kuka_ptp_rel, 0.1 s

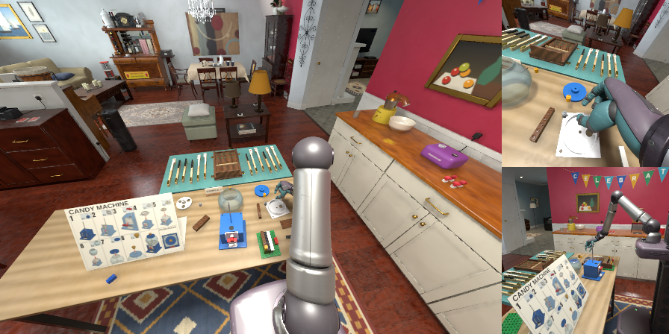R joints 17 52 -15 102 -72 -46 74, 581 -121 122, 15 42 -89, 99 -11 12, 10, tips 15 29 124, 15 64 125, 6 44 74, -10 40 66, -21 39 60. Torso joints 755. Base. Camera 25 136 853, 73 -15 -66, -20 -98 0

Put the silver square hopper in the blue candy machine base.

PTP_REL {A1 0.04, A2 2.08, A3 -0.46, A4 -2.74, A5 -2.93, A6 -0.92, A7 -0.64}
GRIP(10.1)
